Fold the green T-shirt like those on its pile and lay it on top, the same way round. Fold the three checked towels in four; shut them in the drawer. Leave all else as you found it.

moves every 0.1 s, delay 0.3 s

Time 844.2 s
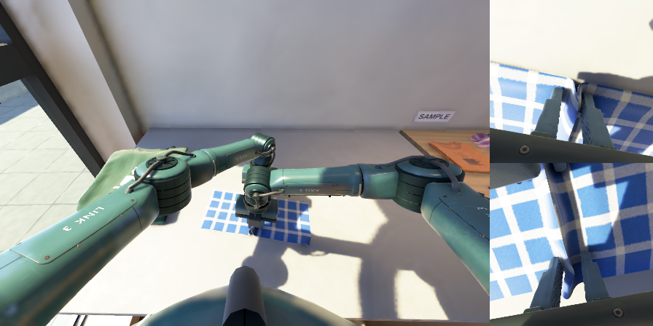C542 R505635328502600508598500481018e576562305 L510635353497599487598500480018e462562306 E500541

R500504500500500500494 L499504500500500500494
hold
L499504500
hold
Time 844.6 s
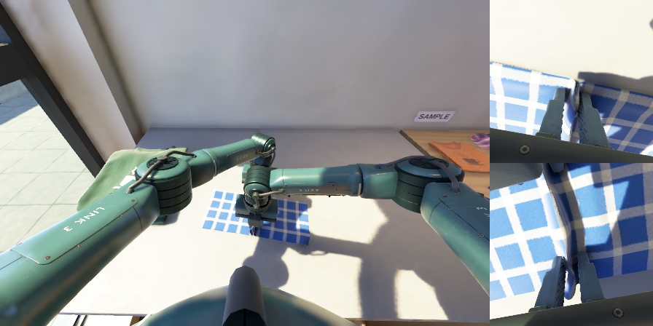C542 R505635328501600507598500481011e576562305 L510635352497599487598500480011e462562306 E500541

R501505499500500500497 L499504500499499500496
R501505499500500500497
hold
hold
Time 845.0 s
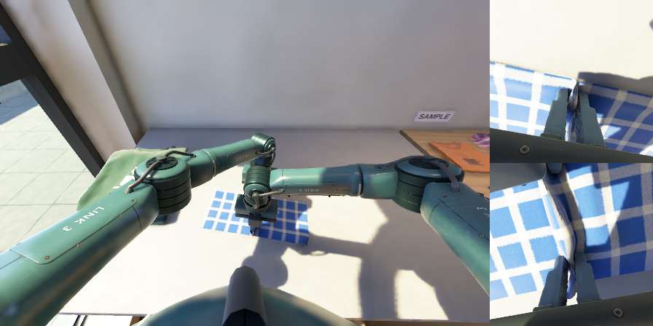C542 R505635328501600508598500481007e576563305 L510635352497599487598500480006e462562306 E500541

L499505500
hold
L499504500
hold
hold
hold
R502504499
hold
hold
R501505500
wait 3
R501504499
hold
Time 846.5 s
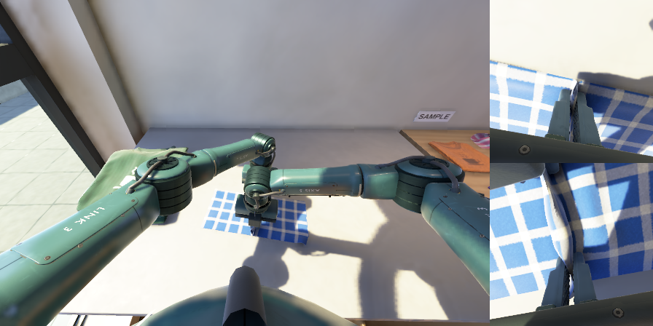C542 R505635328501600508598500481007e576563305 L510635352497599486598500481006e463562306 E500541

hold
R501505500
hold
hold
R501504499
hold
hold
R501505500
hold
hold
R501504499
hold
hold
R501505500
hold
hold
R501504499
hold
hold
R501505500
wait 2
R501504499
L499505500
hold
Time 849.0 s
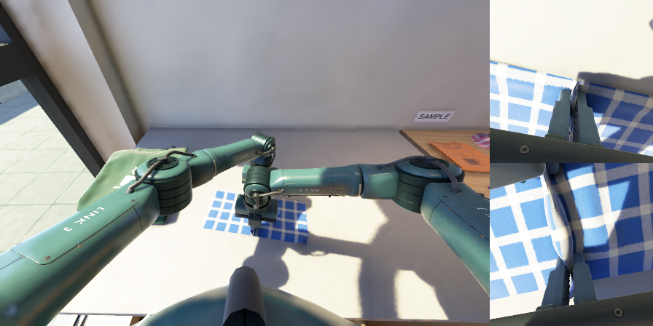C542 R505635328501600508598500481007e576563304 L510635352497599486598500481006e463562306 E500541

R501505500 L499504500
hold
hold
hold
R501504499
hold
hold
hold
R501505500
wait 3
R501497500 L499497500
R501489500 L499488500
R501477500499501500495 L499476501
R500469500 L500468500
R500465501 L500464500500500499500
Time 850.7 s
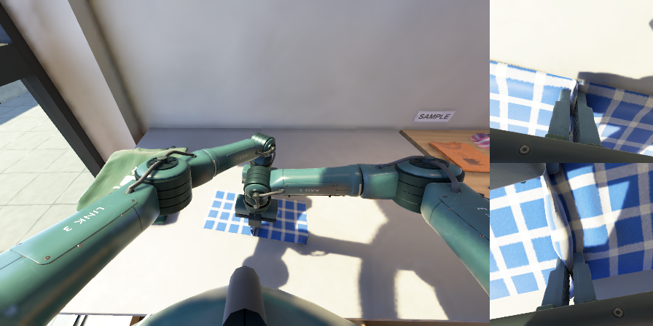C542 R505633327501600507598500481006e576561304 L510634352497599486598500481005e461561307 E500541

R500466501 L500465500
R500465500500499499500 L499465500
R501464500500498499500 L499464500500498500500
R501462499499495500500 L498461499500495500500
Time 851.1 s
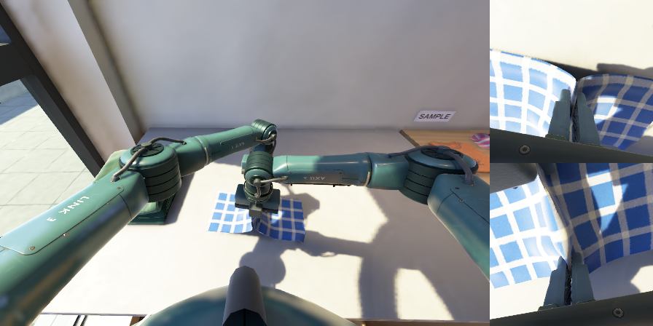C542 R505622328501600507598500480004e577557305 L510622352497599486598500481005e457556309 E500541

R502459499499493500500 L497459499499493500500
R502459498500491500500 L495459499499492500500
R502462498500491500500 L494461498500491500500
R502469498500491500500 L493468498500491500500
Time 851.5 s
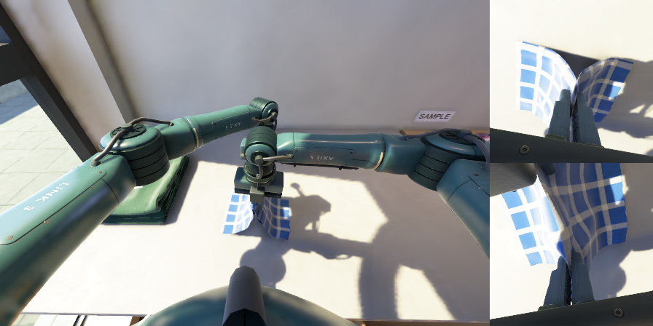C542 R506605327501600506599500485004e579547306 L509605352498599487599500485005e451546312 E500541

R501477499500491500500 L493477498499491500500
R501486500500489499500 L492486498500489500500
R501492500501488498500 L493493498501488499500
R501496500502487498500 L492496498502487498500
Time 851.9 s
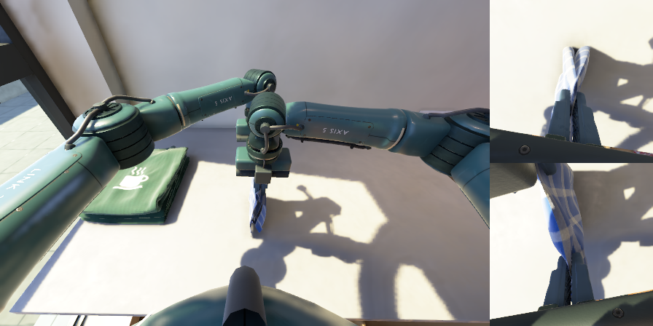C542 R507591327501600507600500496004e580542306 L507591351500599487600499496005e448540312 E500541

R501497501502486498500 L492496498502487498500
R501497501502486498500 L491496497501487499500
R501497501502487498500 L491497497501487498500
R501497501502487498500 L490497497501487498500
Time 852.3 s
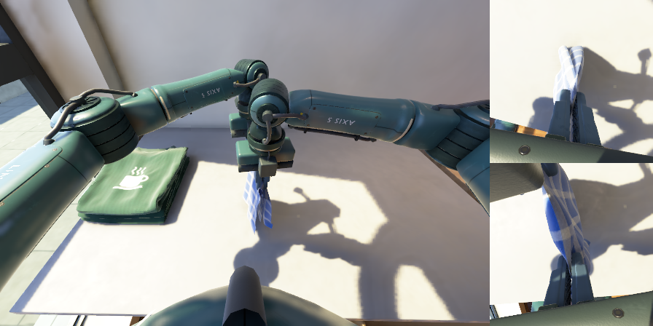C542 R507587326501600508599497515004e580539306 L503586350505599489599497516005e439539313 E500541

R501498501502487498500 L489498497501487498500
R501498501502487498500 L489498497502487499500
R501498502502487498500 L489498497502487499500
R500498502502487498500 L489498497501487498500
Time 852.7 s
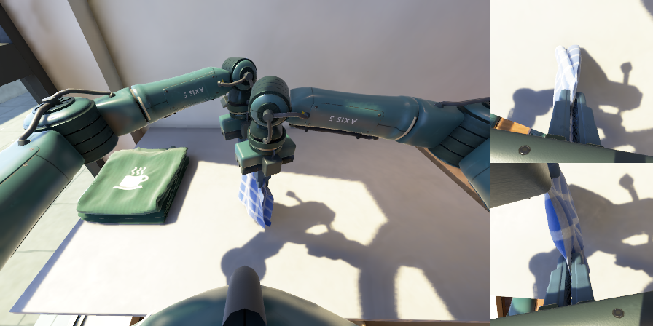C542 R507585327502599511594494534004e581538306 L499585349510599492594494534005e430539312 E500541

R500499501502487498500 L490499496501487498500
R500499501502487498500 L490500496502487498495
R501499502502486498500 L490499497502487498500
R500499502502486498500 L490499497502487499500
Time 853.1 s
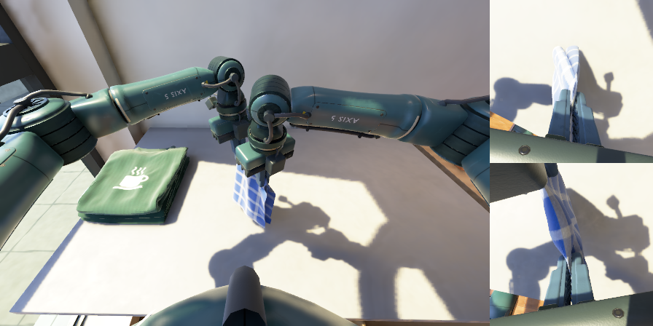C542 R508585328503599515585490551004e581537306 L495584348513599497585490551005e422539311 E500541

R500500502502487499500 L491500497502487499500
R500500502502487499500 L491500497502486499500
R500500502502487499500 L491500497502486500500
R499500503503487499500e502497499 L491500498503487500500
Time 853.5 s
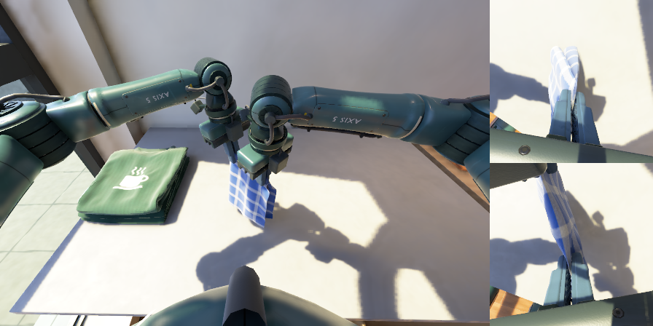C542 R508584328502598518573486567004e581536305 L491584346516599503574486566004e415539309 E500541

R499501504503487500500 L490500498503487500500
R498500504503487500500 L490500498503486500500
R498501505502487499500 L491501498503486501500
R498500505502487499500 L491500498503487501500
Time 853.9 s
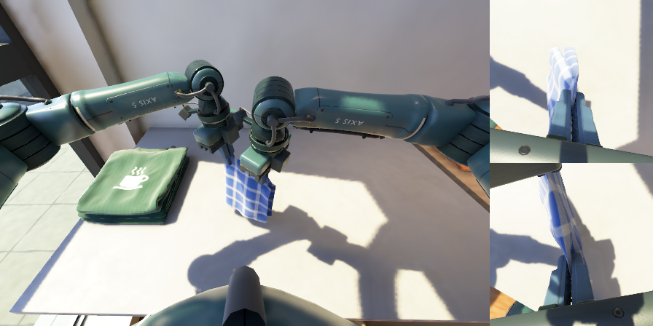C542 R507584329500598521561483577004e582536305 L488584345516598508561483577004e411539308 E500541

R498500506503487499500 L491500497503487500500
R497500506503487500500 L491500497503487500500
R497501507503487500500 L491500497503486501500
R497501507503487500500 L491500497503486501500
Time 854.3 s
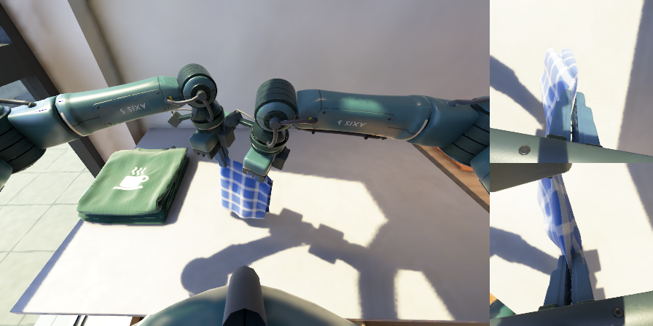C542 R506584332495597525543479588004e583536304 L484585344514598516544479588004e406539306 E500541

R497501508503487499500 L492500496503487500500
R496500508503487499500 L492500496503487500500
R496500508503487500500 L492500497503487500500
R496500508503489500500 L493500497503488500500
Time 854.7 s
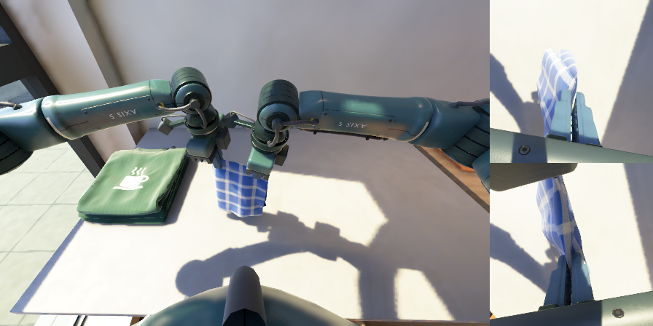C542 R504585335490595528526475593004e584537304 L481584342511597523526475593004e403538305 E500541

R497500507502490500500 L494500496502489500500
R498501505502492499500 L495501497501492501500
R499501504501495500500 L497501498501495501500
L498500499501497500500
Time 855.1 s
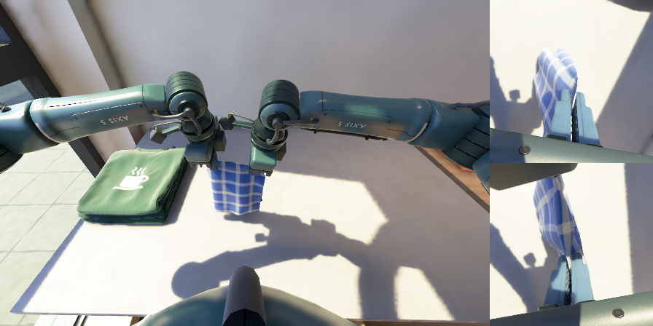C542 R502585338486594530509471595004e584538304 L478584341507595529509471595004e402538304 E500541

hold
R501500500
R501500500500500499500
hold
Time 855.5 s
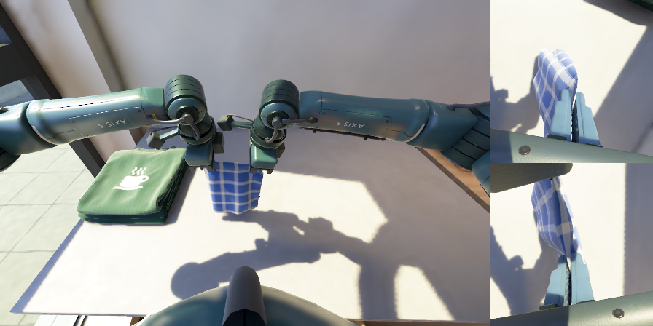C542 R502585339484594530502470595004e584538304 L477585340505595531502469595004e401538303 E500541

hold
B499500500
B494500500
B483501500
